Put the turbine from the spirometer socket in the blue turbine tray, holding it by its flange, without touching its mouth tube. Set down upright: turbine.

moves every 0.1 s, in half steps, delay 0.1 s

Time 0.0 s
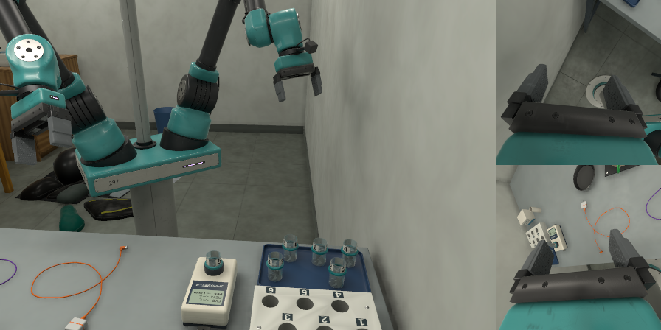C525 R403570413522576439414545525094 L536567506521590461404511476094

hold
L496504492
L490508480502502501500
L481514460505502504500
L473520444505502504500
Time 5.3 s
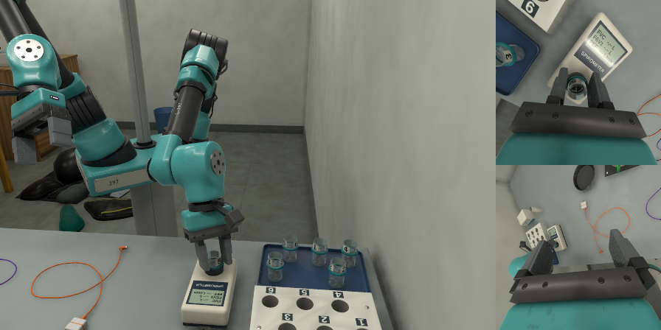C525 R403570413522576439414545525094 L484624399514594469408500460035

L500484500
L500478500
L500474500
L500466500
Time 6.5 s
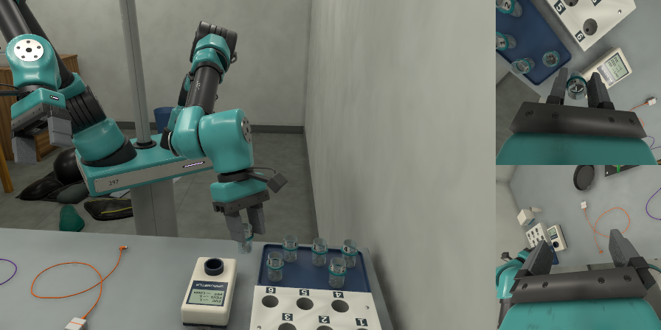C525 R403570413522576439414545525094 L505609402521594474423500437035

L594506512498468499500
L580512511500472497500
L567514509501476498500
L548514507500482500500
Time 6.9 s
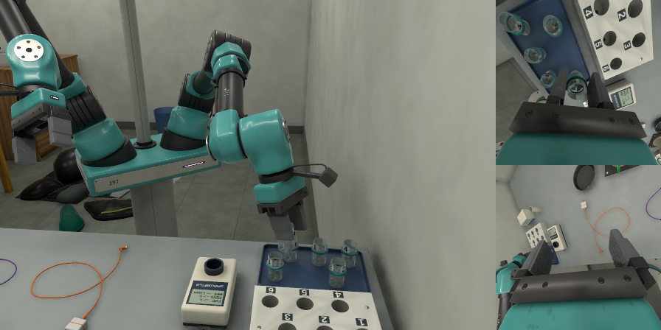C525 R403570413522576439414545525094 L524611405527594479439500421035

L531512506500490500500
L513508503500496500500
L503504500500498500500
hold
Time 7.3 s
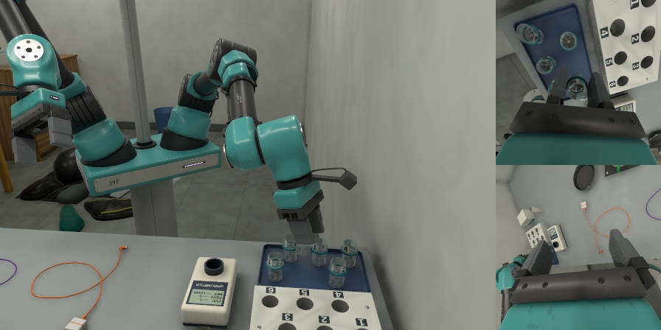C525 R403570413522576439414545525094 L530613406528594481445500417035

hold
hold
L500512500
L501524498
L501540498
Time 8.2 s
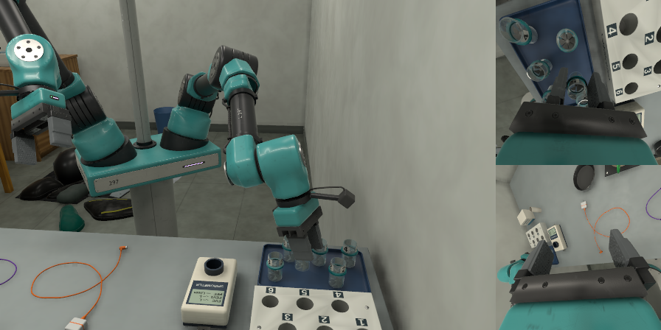C525 R403570413522576439414545525094 L530625406528594481445500416035

L500524500
L500514500
L500510500
hold
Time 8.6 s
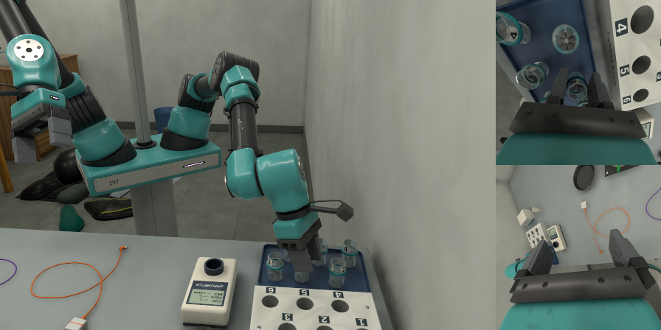C525 R403570413522576439414545525094 L530630406528594481445500416035

hold
L500502500500500500510
L500502500500500500508
L500502500
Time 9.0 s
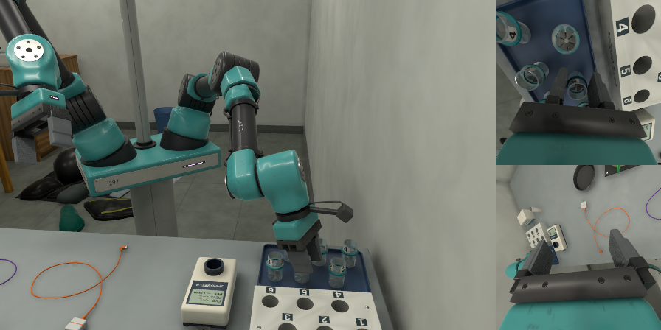C525 R403570413522576439414545525094 L530630406528594481445500416045

hold
L500496500
L500488500
L500474500
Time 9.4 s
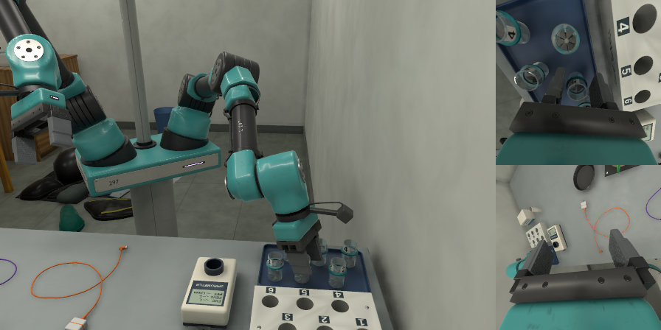C525 R403570413522576439414545525094 L530630406528594481445500416043

L500460500
L497448500
L495442504
L488436509500500500540
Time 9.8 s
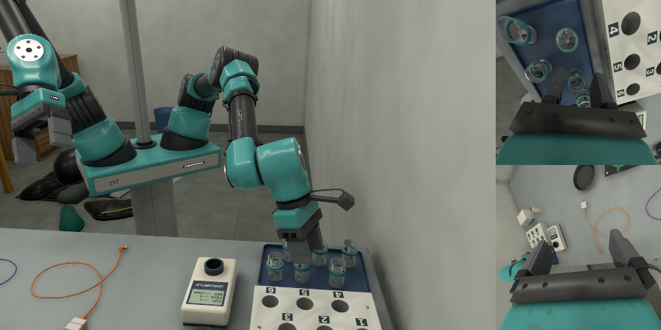C525 R403570413522576439414545525094 L530622406528594481445500416043

L481432515500500500540
L474434518500500500540
L471448518500500500538
L477464517
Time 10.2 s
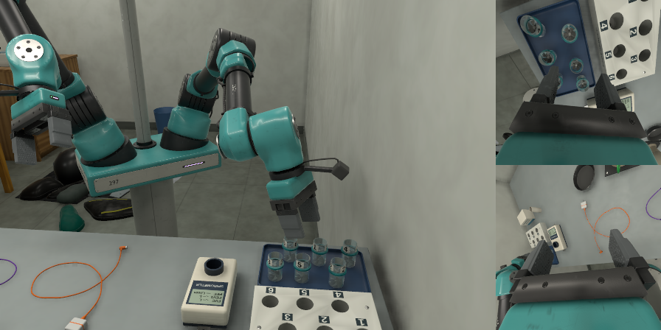C525 R403570413522576439414545525094 L525606409529594481445500416070

L483474512
L489486507
L495496504
hold
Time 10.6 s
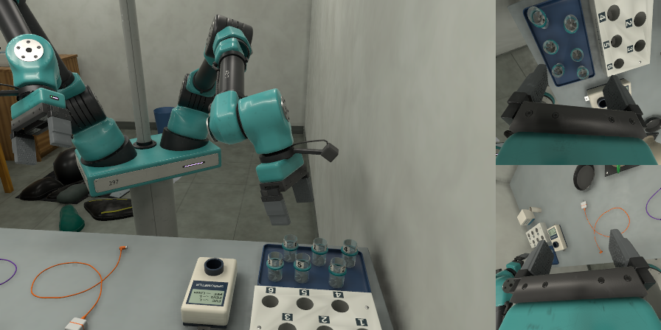C525 R403570413522576439414545525094 L522601411529594481445500416094

hold
hold
hold
hold
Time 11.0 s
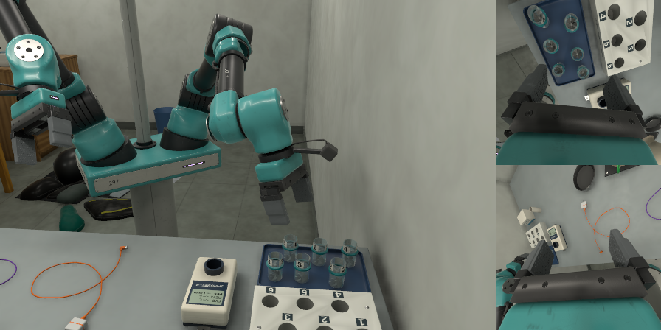C525 R403570413522576439414545525094 L522602411529594481445500416094

hold
hold
hold
hold
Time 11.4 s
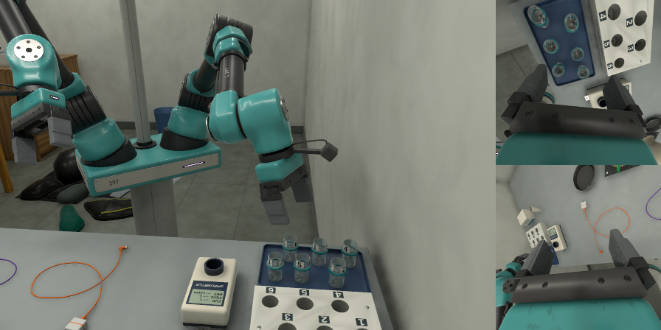C525 R403570413522576439414545525094 L522602411529594481445500416094

done
